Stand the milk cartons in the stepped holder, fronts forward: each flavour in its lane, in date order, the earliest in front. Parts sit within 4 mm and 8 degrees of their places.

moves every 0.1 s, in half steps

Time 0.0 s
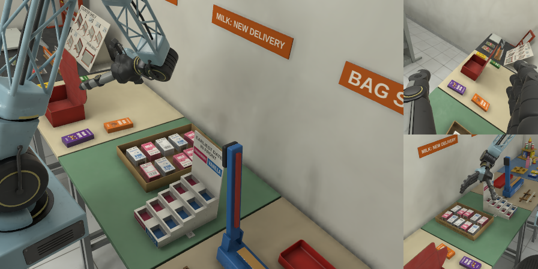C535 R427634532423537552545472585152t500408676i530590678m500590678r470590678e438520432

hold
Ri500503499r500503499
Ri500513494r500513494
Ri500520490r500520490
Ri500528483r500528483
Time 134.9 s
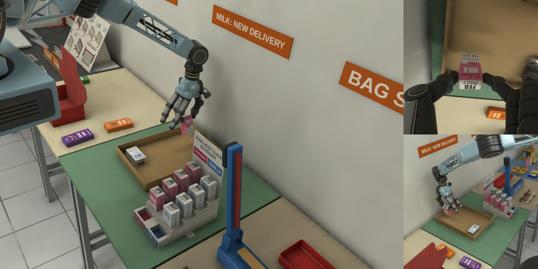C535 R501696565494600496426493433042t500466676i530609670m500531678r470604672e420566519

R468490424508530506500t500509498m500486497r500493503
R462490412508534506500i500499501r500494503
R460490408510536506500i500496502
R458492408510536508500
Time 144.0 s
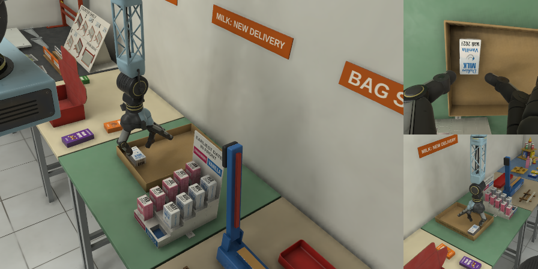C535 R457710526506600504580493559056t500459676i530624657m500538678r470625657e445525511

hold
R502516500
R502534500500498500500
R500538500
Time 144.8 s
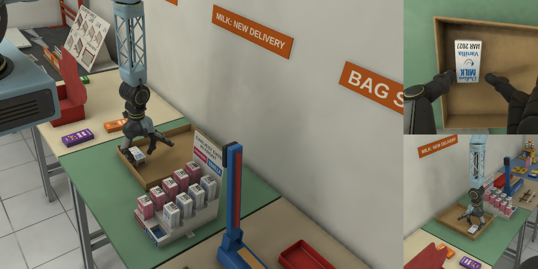C535 R458718527505600504580493559056t500459676i530624657m500538678r470625657e446534512

R516516514500502500500
R514514512502502500500t500501500
R508514508
hold
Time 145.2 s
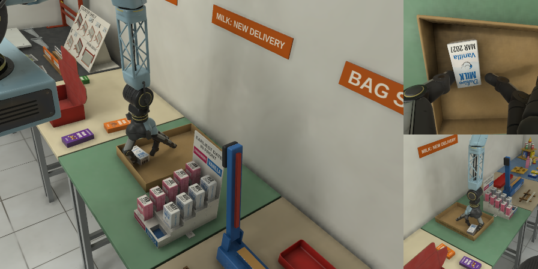C535 R461722530505600504581493558056t500459676i530624657m500538678r470625657e447538512

R502502502
hold
hold
Rm500498500
Rt500501500m500495500
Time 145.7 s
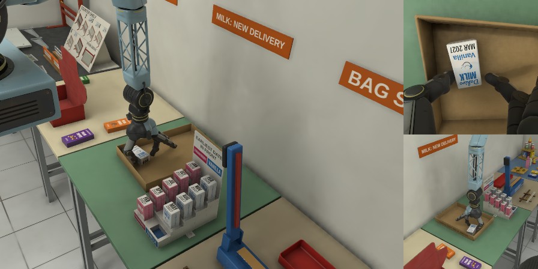C535 R461722530505600505581493558056t500459676i530624657m500538678r470625657e447539512

Rt500499500m500495500
Rt500499500m500495500
Rt500499500m500495500
Rt500501500m500499500
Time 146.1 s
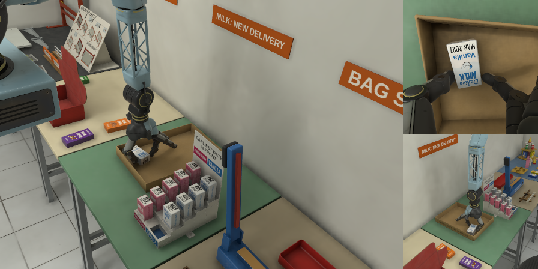C535 R461722530505600505581493558050t500459676i530624657m500532678r470625657e447538512

Rt500505500i500497502m500495499r500497502
Rt500506499i500493506m500494498r500493506
Rt500506499i500493506r500493506
Rt500505499i500492506m500494499r500492506
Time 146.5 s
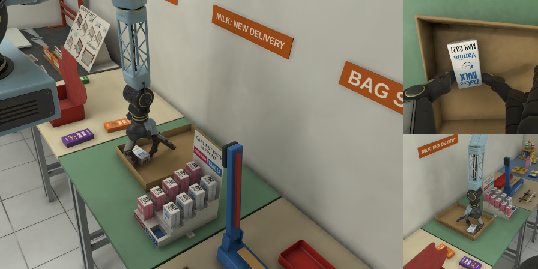C535 R461722530505600505581493558045t500461676i530618663m500529677r470618662e447539512

R500498500i500492506r500492506
R500488500i500492506r500492506
R500476500i500492505r500492505
R500456498t500505499i500495503
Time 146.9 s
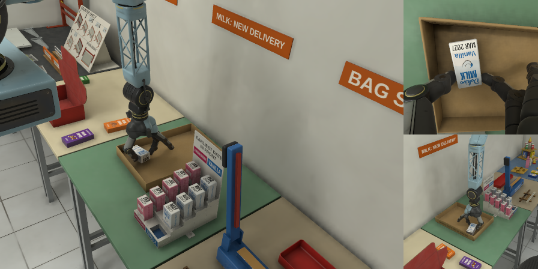C535 R461720530505600505581493558045t500462676i530610669m500529678r470610669e447536512

R500440498
R500426500i500496502r500496502
R500422500
R502422500
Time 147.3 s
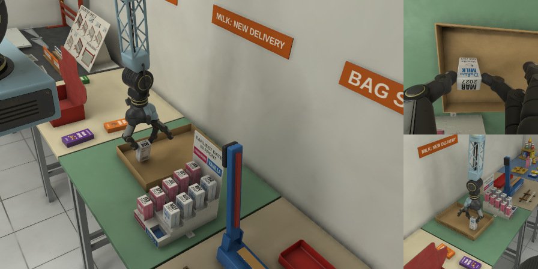C535 R461703530506600505581493558043t500462675i530604672m500529678r470604672e446522510

R502432500
R500460500
R500486498
hold
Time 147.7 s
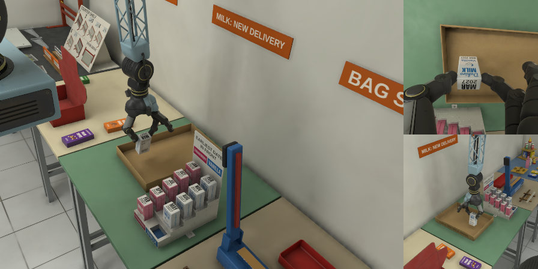C535 R461696530506600505581493558043t500462675i530603672m500529678r470603672e444513508

R500500500
R500498496t500506499m500492498
R502490476498490500500t500509499i500497502m500488497r500497502
R506482452496478498500i500495503m500487496r500495503
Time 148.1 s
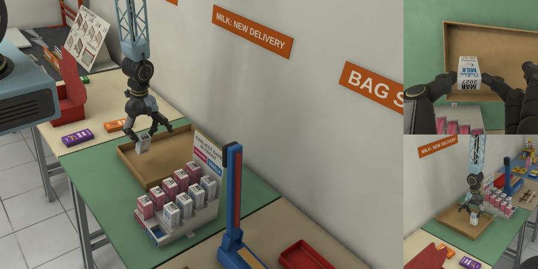C535 R461695526505600504578493562042t500463676i530602673m500528678r470602673e445513508

R512474430496470496500i500494503m500486496r500494503
R514470420496466496500t500509498r500495502
R512468414494464496500i500496501r500496502
R512468414494464496500i500497501
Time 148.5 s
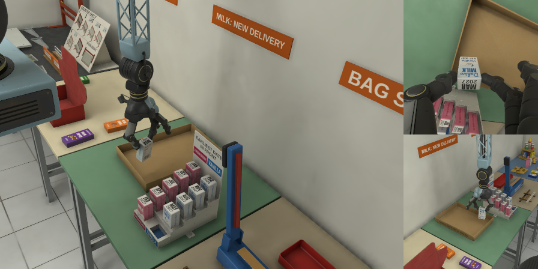C535 R464689509508600503560493580041t500464676i530596676m500528678r470596676e450505503

R510470414494464496500
R512472416496464494500
R512472416496464494500
R512472418496464494500
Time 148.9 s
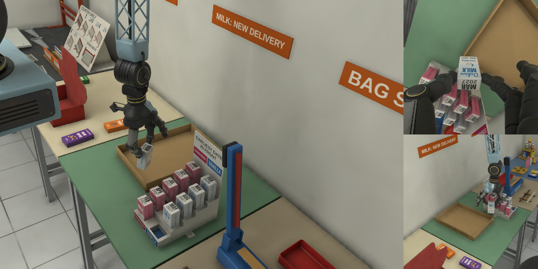C535 R466683492511599503536493593041t500464676i530595676m500528678r470595676e453499499

R512474416496464494500
R512476414496464494500
R514476416498464492500
R514480418498464492500
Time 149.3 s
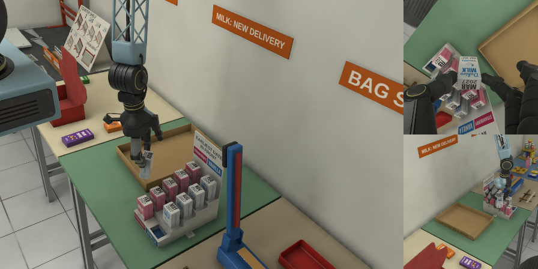C535 R469678474515599505509493599041t500464676i530595676m500528678r470595676e455496497

R512486416498464492500
R514490416498464492500
R516494416500464490500
R516500416500464490500
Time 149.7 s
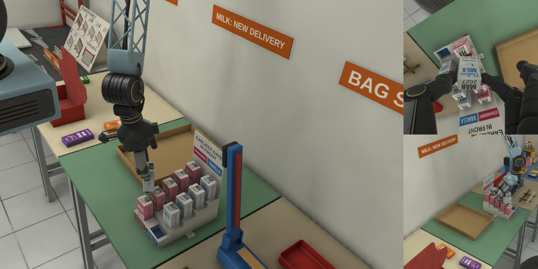C535 R472676456519598510481494598041t500464676i530595676m500528678r470595676e458501497

R514508420502464490500
R516516424502466490500
R516528428504466488500e560600494
R516538434506466486500e578614476
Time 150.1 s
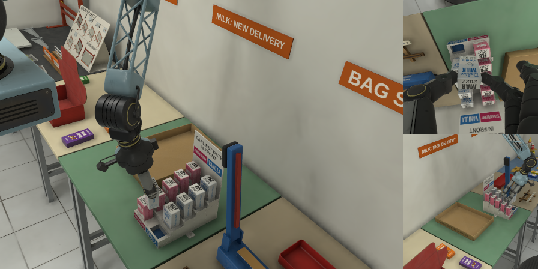C535 R474679443522596516459494591041t500464676i530595676m500528678r470595676e466518499

R516548442508468486500e588614462
R516556454508472488500e574614462
R512560472506480490500e546604474
R508554486504488494500e520586486
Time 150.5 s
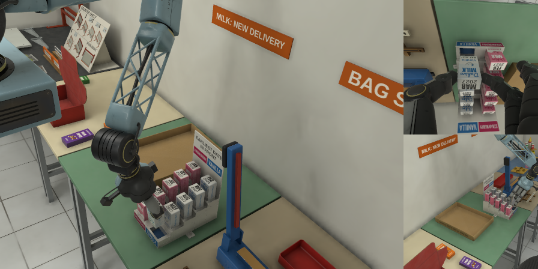C535 R478692433526593527440494580041t500464676i530595676m500528678r470595676e481542492

R504534494504494496500
hold
R498500498500500500500
hold
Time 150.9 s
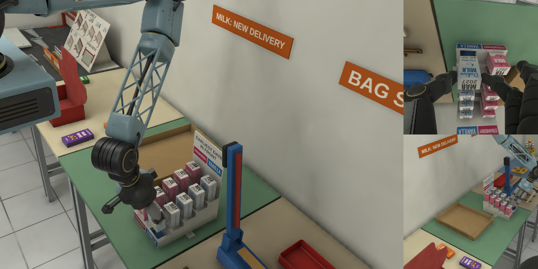C535 R478695433526592528438493578041t500464676i530595676m500528678r470595676e482549491

Ri500506497r500506497
hold
R500500500i500506497r500506497
Ri500506497r500506497
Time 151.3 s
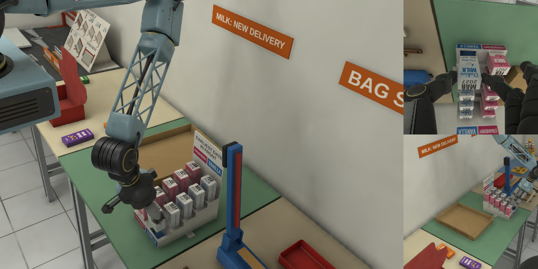C535 R478695433526592528438493579041t500464676i530601673m500528678r470601673e482548491

Ri500506497r500506497
Ri500506497r500506496
Ri500506496r500506496
Ri500506496r500506496
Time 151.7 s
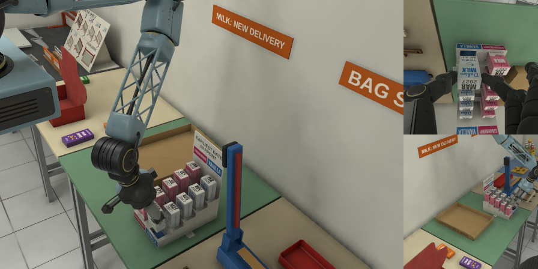C535 R478695433526592528439493579041t500464676i530607670m500528678r470607670e482548491

hold
hold
R504508504502502496500
R506518506502502494500
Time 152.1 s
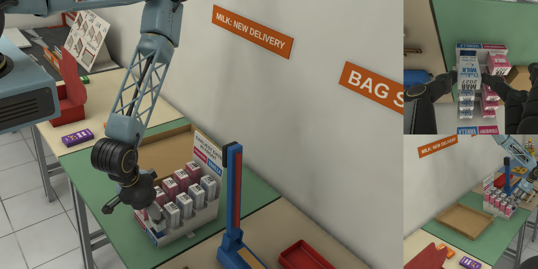C535 R479696433528592529439494579041t500464676i530611667m500528678r470611667e482549491

R504524504
R502524502500500498500
R500522500
R500520500
